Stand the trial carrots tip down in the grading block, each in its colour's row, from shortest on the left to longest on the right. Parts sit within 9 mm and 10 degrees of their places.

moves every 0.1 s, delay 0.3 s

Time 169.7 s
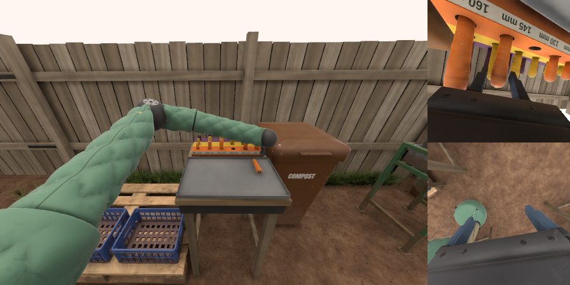C529 R665557281500600500598500479110e659494154 L547597441477541588403500475046e438540372 E512527

L499498498499500500500
L501496491497502499500
L503495483493503499500
L506498473489505499500
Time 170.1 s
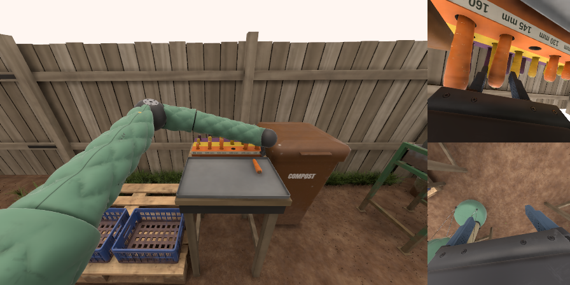C529 R665557281500600500598500479110e659494154 L547597441477541588403499475046e438540372 E512527

L508503466486507498500
L510510459485508498500
L510514456485508498500e497508501
L511518454485508498500
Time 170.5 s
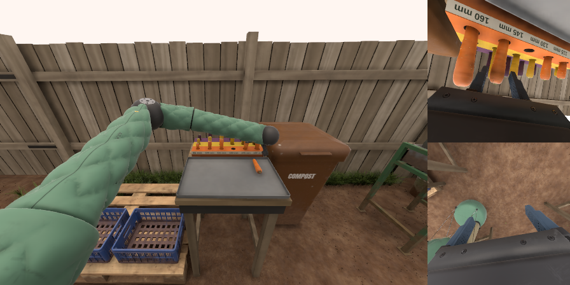C529 R665557281500600500598500479110e659495154 L549597432484553583402498482046e435540372 E512527

L511518454484507498500
L510520456484507498500
L509518461485507498500
L506516468489506499500e501514502
